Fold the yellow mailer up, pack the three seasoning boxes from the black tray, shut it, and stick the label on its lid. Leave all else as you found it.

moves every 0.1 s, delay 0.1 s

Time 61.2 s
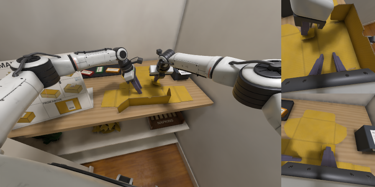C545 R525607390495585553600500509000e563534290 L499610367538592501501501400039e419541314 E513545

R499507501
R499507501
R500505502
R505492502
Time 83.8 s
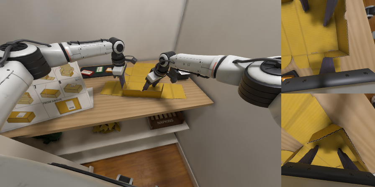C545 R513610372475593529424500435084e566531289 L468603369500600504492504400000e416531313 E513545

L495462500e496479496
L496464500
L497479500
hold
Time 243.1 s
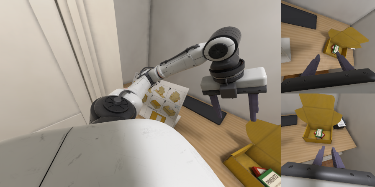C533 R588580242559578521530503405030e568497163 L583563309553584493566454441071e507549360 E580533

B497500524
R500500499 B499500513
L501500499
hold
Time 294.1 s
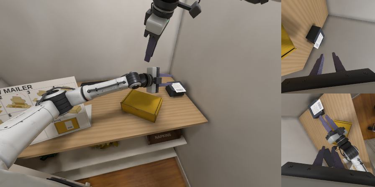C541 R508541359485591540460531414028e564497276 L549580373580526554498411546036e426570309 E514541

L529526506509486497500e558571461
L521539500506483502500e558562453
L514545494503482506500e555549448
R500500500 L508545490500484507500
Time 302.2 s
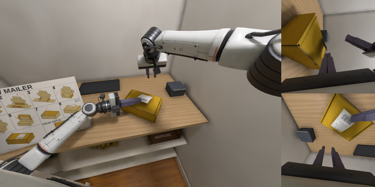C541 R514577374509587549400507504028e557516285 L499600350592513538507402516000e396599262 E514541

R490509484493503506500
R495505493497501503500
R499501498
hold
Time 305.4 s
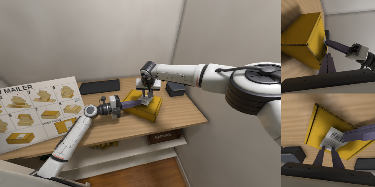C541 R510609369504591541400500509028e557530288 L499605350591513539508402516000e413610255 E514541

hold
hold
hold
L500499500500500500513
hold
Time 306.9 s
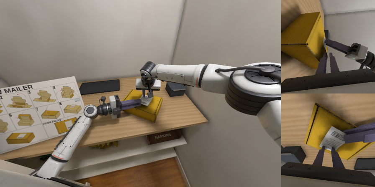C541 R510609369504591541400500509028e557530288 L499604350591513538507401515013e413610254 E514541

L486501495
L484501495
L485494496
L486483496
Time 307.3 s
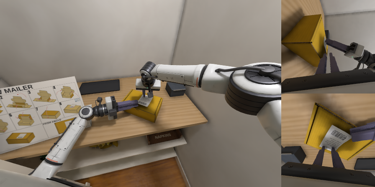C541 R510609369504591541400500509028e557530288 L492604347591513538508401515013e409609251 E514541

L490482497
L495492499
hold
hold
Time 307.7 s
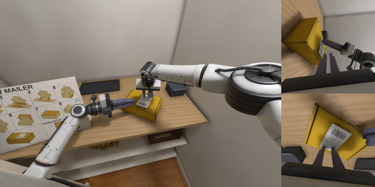C541 R510609369504591541400500509028e557530288 L489598346591513538508401515013e405608251 E514541

hold
hold
L500501503
L500502504
hold
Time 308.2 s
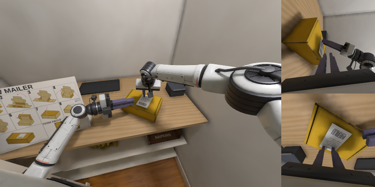C541 R510609369504591541400500509028e557530288 L489598346591513538507401515013e406608251 E514541

hold
hold
R500501498
R499494495
R494493486
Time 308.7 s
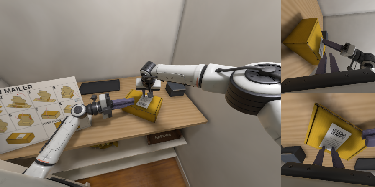C541 R510609368504591541400500509028e558529287 L489598346591513538507402516013e406608250 E514541

R490497479 L500499499
R493508487
R499515498
R500512501
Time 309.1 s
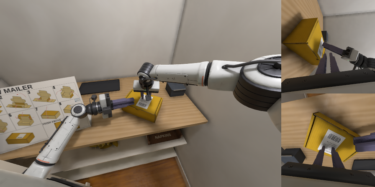C541 R507609363504591541400500509028e559527287 L489598346591513538507401515013e406608251 E514541

hold
hold
R500508499
R500501498
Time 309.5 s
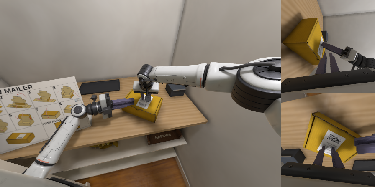C541 R507609363504591541400500509028e559527288 L489598346591513538507401515013e406608251 E514541

R498493494
R494492485
R491498480
R493509487
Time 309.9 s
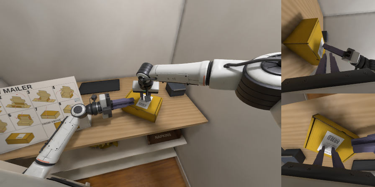C541 R505607358504591541400500509028e560524287 L489598346591513538507401515013e406608251 E514541

R498515498
R500511501
R500509501
hold
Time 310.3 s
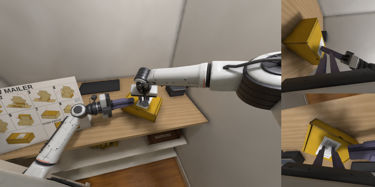C541 R504609357504591541400500509028e559525287 L489598346591513538507401515013e406608251 E514541

R500508500
R499500498
R498492495
R494492486
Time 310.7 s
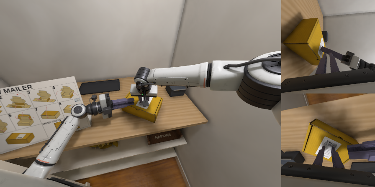C541 R504608355504591540400500509028e560523286 L489598346591513538507402516013e406608250 E514541

R491498480
R493509487
R498515498
R500511501
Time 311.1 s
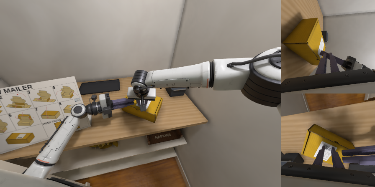C541 R501610350504591541400500509028e560523287 L489598346591513538507401515013e406608251 E514541

hold
hold
hold
hold
R500487500 L498484510500500500540
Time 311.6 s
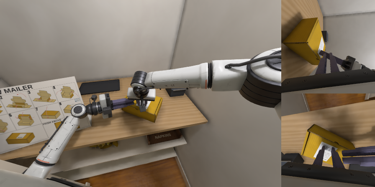C541 R501610350504591541400500509028e560523287 L489598346591513538507401515013e406608251 E514541

R500467497499500500532 L497467520500500500540
R498460488e506472492 L496459523500500500540
R495468476 L496463520500500500540
R494473472 L497478512500500500540
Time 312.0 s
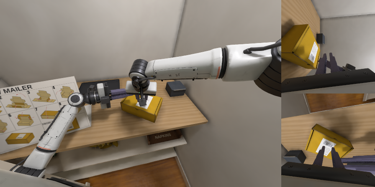C541 R500595344504591541400500509047e562513284 L487582355591513538508401515028e403603264 E514541

R494474472 L499493504500500500532
R493474473 L500499500
R494476474
R497486484
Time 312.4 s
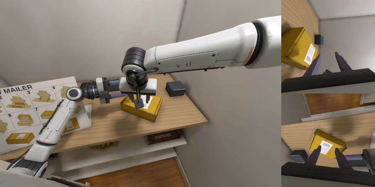C541 R498584332504591541400500509060e564504280 L487581356592513538508401515060e403602265 E514541

R499496495
hold
hold
hold
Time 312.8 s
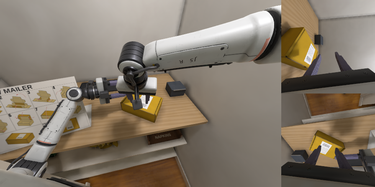C541 R497583331504591540400500509060e564503279 L487581356591513538508401515060e403602265 E514541

hold
hold
hold
L500500498
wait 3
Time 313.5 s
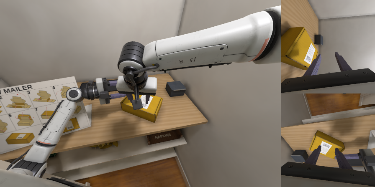C541 R497583331504591540400500509060e564503279 L487581355591513538508401515060e403602264 E514541

hold
hold
hold
hold
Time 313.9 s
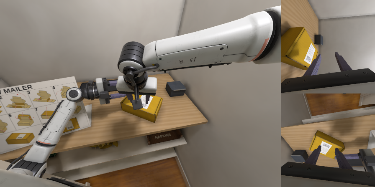C541 R497583331504591540400500509060e564503279 L487581355591513538508401515060e403602264 E514541

hold
hold
hold
hold
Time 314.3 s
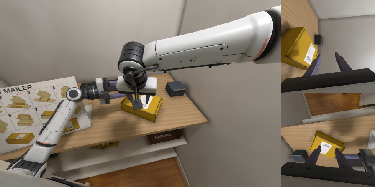C541 R497583331504591540400500509060e563503279 L487581355591513538508401515060e403602264 E514541

done
